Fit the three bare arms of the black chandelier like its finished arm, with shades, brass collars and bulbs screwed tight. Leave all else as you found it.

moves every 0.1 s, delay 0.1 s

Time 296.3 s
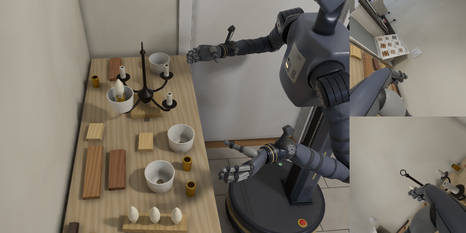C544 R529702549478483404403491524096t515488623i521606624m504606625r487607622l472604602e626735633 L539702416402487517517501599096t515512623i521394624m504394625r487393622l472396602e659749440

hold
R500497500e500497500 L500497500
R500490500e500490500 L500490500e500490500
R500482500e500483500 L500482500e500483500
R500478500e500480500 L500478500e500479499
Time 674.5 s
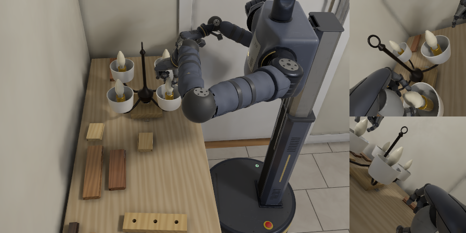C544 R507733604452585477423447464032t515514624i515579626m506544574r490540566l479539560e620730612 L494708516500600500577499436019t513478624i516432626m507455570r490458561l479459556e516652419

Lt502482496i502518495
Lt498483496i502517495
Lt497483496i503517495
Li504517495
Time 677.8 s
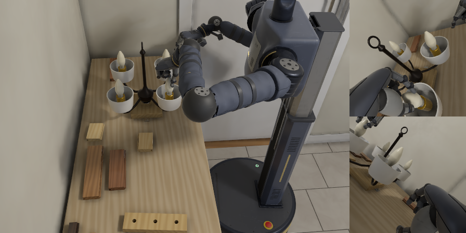C544 R507733604452585477423447464032t515514624i515579626m506544574r490540566l479539560e620730612 L495707516501600500577499436007t504471626i530443625m507455570r490458561l479459556e516652420

Lt495502498i500493500
Lt506508500i492491501
Lt514509500i486491500
Lt515507500i486494500
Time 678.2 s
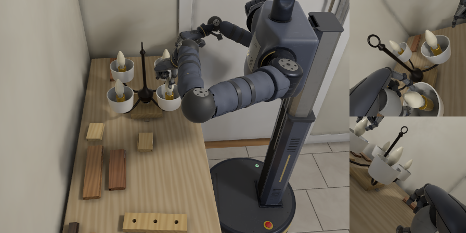C544 R507733604452585477423447464032t515514624i515579626m506544574r490540566l479539560e620730612 L494708516501600500577499436017t505476625i524433626m507455570r490458561l479459556e516653419

Lt499498500i501500500m500500501
Lt504499500i497498500m500501504r500502503l500500502
Lt504499500i496498500m500501504
L500499500t507501500i495498500r500502503
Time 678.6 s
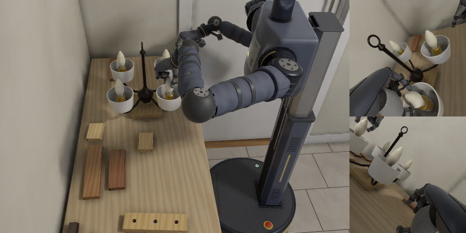C544 R506733604452585477423447464032t515514624i515579626m506544574r490540566l479539560e620730612 L494708516500600500577499436019t512477625i517430626m507456573r490459564l479459557e516653419

L500493500t503510500i498490500r500500502l500501501
L500484500t501513500i499487500r500500502
L500474500l500501501
L500466499
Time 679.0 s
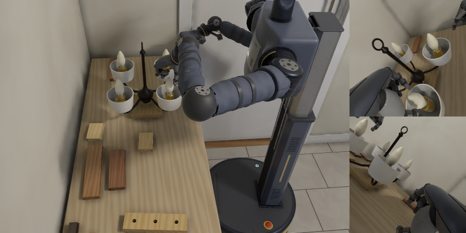C544 R507733604452585477423447464032t515514624i515579626m506544574r490540566l479539560e620730612 L494701516500600500577500436036t515488625i515418626m507456574r490460566l478460559e517649419

L500458494
L501454487l501500501e514478489
L501460476502501502500e523485476
L502469466505502505500
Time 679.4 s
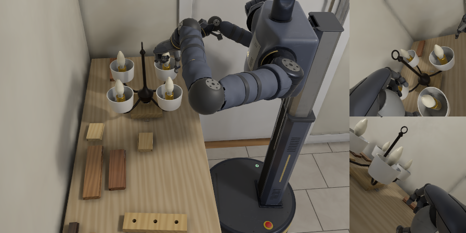C544 R507733604452585477423447464032t515514624i515579626m506544574r490540566l479539560e620730612 L494683510499600501577501436039t515490625i515416626m507456574r490460566l479461560e524641413

L502481456508502508500
L502491449510503510500
L503498447510503510500
L503502446509503509500
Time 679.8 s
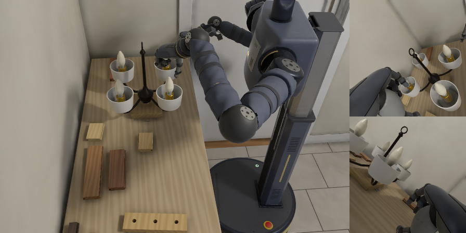C544 R506733603452585477423447464032t515514624i515579626m506544574r490540566l479539560e620730612 L495677490485598515573521435039t515490625i515416626m507456574r490460566l479461560e546652392

L503504447508503509500
L502504447508502509500
L502503447508502508500
L502503447508503508500
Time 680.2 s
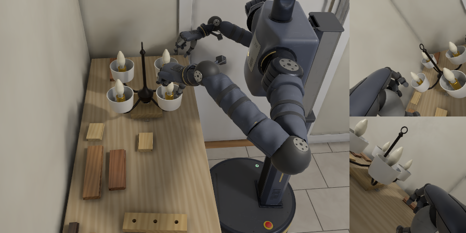C544 R507733604452585477423447464032t515514624i515579626m506544574r490540566l479539560e620730612 L496679467473592528566539436039t515490625i515416626m507456574r490460566l479461560e579662382

L501504453507503508500
Re500500499 L501503461506502507500e536511502
L500503472504501505500
L500502481503501503500
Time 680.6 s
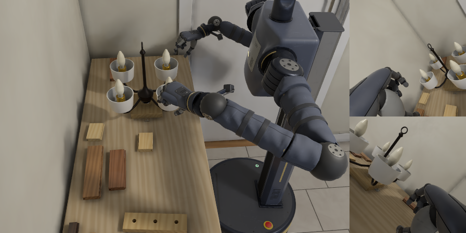C544 R507733604452585477423447464032t515514624i515579626m506544574r490540566l479539560e620730612 L496679449464586537559552438039t515490625i515416626m507456574r490460566l479461560e596666383

L500501490
L500500497
hold
hold
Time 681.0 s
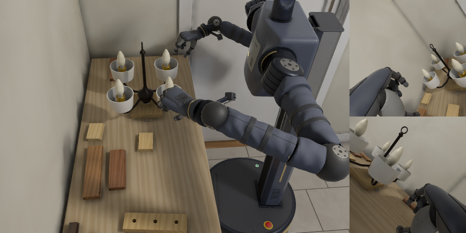C544 R507733604452585477423447464032t515514624i515579626m506544574r490540566l479539560e620730612 L496680447464585538559553439039t515490625i515416626m507456574r490460566l479461560e598667383

hold
hold
hold
hold
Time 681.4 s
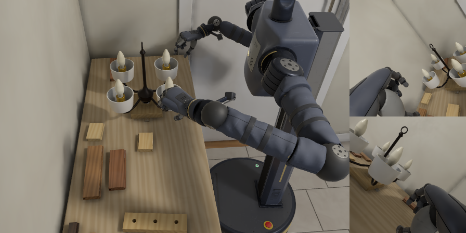C544 R507733604452585477423447464032t515514624i515579626m506544574r490540566l479539560e620730612 L496680447464585538559553439039t515490625i515416626m507456574r490460566l479461560e598667383

hold
hold
hold
hold
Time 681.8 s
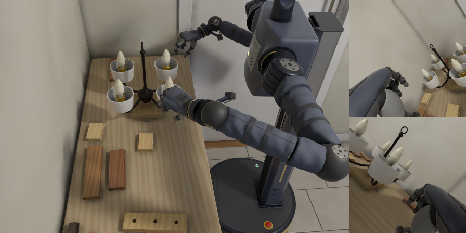C544 R507733604452585477423447464032t515514624i515579626m506544574r490540566l479539560e620730612 L496680447464585538559553438039t515490625i515416626m507456574r490460566l479461560e598667383

done
